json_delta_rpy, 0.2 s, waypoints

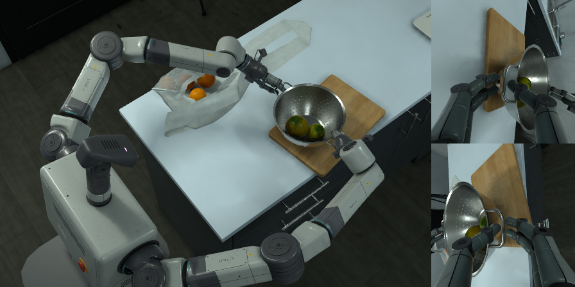R 819 -197 136, 36 53 -77, -1 -82 -57, 7, tips 0 -13 145, 12 12 146, -12 12 147. L 806 88 137, 48 -59 -65, 9 -71 70, 14, tips 0 16 145, 12 -16 147, -12 -15 146. Camera -11 -750 1722, 28 43 -86, 80 -59 -4

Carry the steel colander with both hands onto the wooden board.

{"right": {"position": {"x": -0.4, "y": -1.1, "z": 0.8}, "grip": 0.12, "thumb": {"thumb_x": 0.0, "thumb_y": -4.0, "thumb_z": 0.0}, "index": {"index_x": 0.0, "index_y": 4.0, "index_z": 0.0}, "middle": {"middle_x": 0.0, "middle_y": 4.0, "middle_z": 0.0}}, "left": {"position": {"x": -0.2, "y": 1.9, "z": 0.8}, "grip": 0.22, "thumb": {"thumb_x": 0.0, "thumb_y": 9.5, "thumb_z": 0.0}, "index": {"index_x": 0.0, "index_y": -6.5, "index_z": 0.0}, "middle": {"middle_x": 0.0, "middle_y": -6.5, "middle_z": 0.0}}}
